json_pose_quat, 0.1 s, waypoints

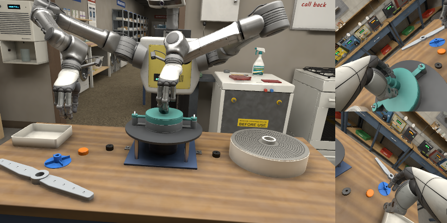R 580 -316 963, 0 0 -100, 100 0 0, 43, tips 14 21 134, 26 81 136, 7 80 135, -11 44 72. L 552 6 994, 0 0 -100, -99 12 0, 26, tips 15 -27 135, 26 -70 136, 7 -70 136, -11 -43 72. Base. Camera 1382 57 1245, -95 -5 -31, -6 100 4
{"right": {"position": [0.580, -0.316, 0.963], "rotation": [0.001, -0.709, -0.705, 0.002], "gripper": 0.043, "thumb": [0.014, 0.021, 0.134], "index": [0.026, 0.081, 0.136], "middle": [0.007, 0.080, 0.135], "ring": [-0.011, 0.044, 0.072]}, "left": {"position": [0.552, 0.006, 0.994], "rotation": [0.002, -0.662, 0.749, 0.001], "gripper": 0.026, "thumb": [0.015, -0.027, 0.135], "index": [0.026, -0.070, 0.136], "middle": [0.007, -0.070, 0.136], "ring": [-0.011, -0.043, 0.072]}, "base": [0.000, 0.000, 0.000]}

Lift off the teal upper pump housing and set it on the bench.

{"right": {"index": [0.026, 0.080, 0.136], "middle": [0.006, 0.081, 0.136]}, "left": {"position": [0.552, 0.005, 0.997], "rotation": [-0.002, -0.667, 0.745, 0.003], "gripper": 0.009, "thumb": [0.019, -0.060, 0.123], "index": [0.023, -0.053, 0.130], "middle": [0.006, -0.053, 0.129], "ring": [-0.011, -0.043, 0.069]}, "base": [0.000, 0.000, -0.001]}
